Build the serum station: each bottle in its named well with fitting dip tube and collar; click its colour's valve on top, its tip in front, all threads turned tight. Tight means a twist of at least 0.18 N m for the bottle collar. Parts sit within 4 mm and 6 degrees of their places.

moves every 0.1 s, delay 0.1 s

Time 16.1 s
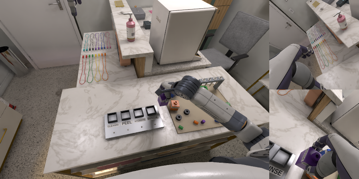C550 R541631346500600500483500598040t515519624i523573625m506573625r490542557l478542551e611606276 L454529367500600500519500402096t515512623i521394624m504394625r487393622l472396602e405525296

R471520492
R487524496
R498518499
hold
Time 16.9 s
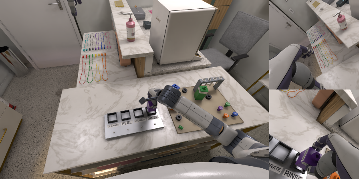C550 R527640343500600500482500598040t515519624i523573625m506573625r490542556l478542551e601614276 L454529367500600500519500402096t515512623i521394624m504394625r487393622l472396602e405525296

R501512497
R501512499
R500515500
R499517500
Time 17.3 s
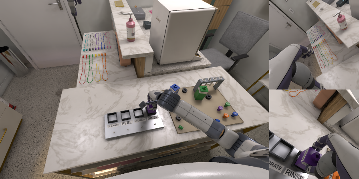C550 R528645342501600503480498598040t515519624i523573625m506573625r490542556l478542551e602615274 L454529367500600500519500402096t515512623i521394624m504394625r487393622l472396602e405525296

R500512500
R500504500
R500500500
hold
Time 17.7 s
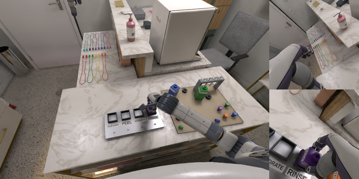C550 R528649342501600502480498598040t515519624i523573625m506573625r490542556l478542551e602616273 L454529367500600500519500402096t515512623i521394624m504394625r487393622l472396602e405525296

Rt501516497i499492499m500493498r500501500
Rt500505499i500497499m500497499
R500499500500501500500t500499500i500501500m500501500r500499500
Rt500497500i500503500m500503500r500499500
R500497500500500500500t500496500i500505500m500505500
